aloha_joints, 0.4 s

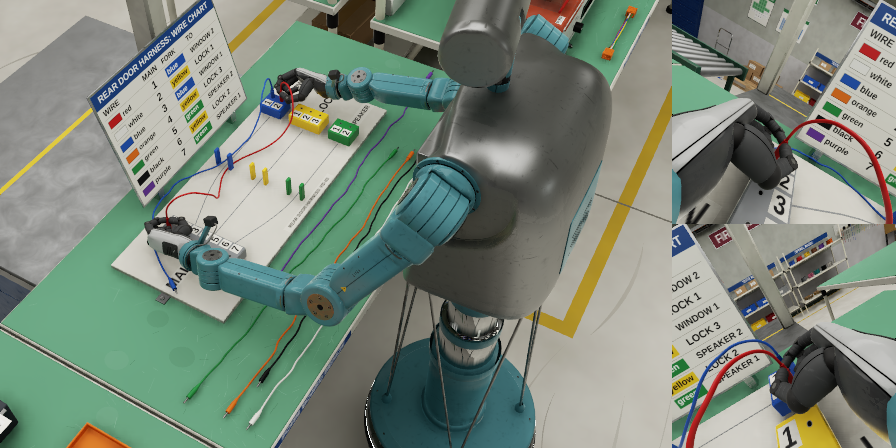R joints 30 17 -16 55 97 -13 0, 659 -232 60, 56 76 -34, 81 -59 2, 0, tips 19 38 104, 20 54 106, 7 44 68. L joints 29 14 -8 55 89 -18 0, 655 230 60, 55 -77 -34, -82 -57 -2, 0, tips 19 -39 104, 20 -54 106, 7 -43 68. Torso joints 392. Base. Camera -252 1070 1443, 32 -56 -77, -87 -49 -1
[0.501, 0.243, -0.144, 0.968, 1.561, -0.306, 0.004, 0.00, 0.019, -0.039, 0.104, 0.020, -0.054, 0.106, 0.007, -0.043, 0.068, 0.526, 0.299, -0.274, 0.952, 1.687, -0.221, -0.002, 0.00, 0.019, 0.038, 0.104, 0.020, 0.054, 0.106, 0.007, 0.044, 0.068, 0.392, 0.000, 0.000, 0.000]

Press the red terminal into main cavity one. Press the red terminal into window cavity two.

[0.503, 0.235, -0.134, 0.946, 1.578, -0.313, -0.031, 0.00, 0.020, -0.053, 0.095, 0.023, -0.037, 0.095, 0.007, -0.043, 0.064, 0.526, 0.287, -0.259, 0.933, 1.700, -0.231, -0.036, 0.00, 0.020, 0.054, 0.095, 0.023, 0.037, 0.095, 0.007, 0.044, 0.063, 0.391, 0.000, 0.000, 0.000]
